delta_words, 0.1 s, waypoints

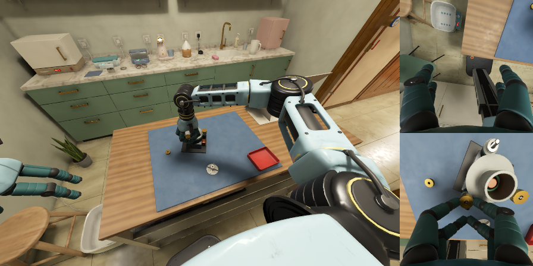R -50 468 405, 0 100 0, 93 0 37, 17, tips 19 -16 130, 19 17 131, -19 7 127, -19 -5 127. L -329 289 82, 0 100 0, 88 0 47, 112, tips 19 66 131, 19 -66 131, -19 -66 131, -19 66 131. Base. Head -28 47. Camera 584, 0 73 69, 100 0 0

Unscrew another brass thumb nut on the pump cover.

R right 0 tipaway 0 close 14t500509497i500484494m500494497r500506497 L right 0 tipaway 0 B500500500 E501500
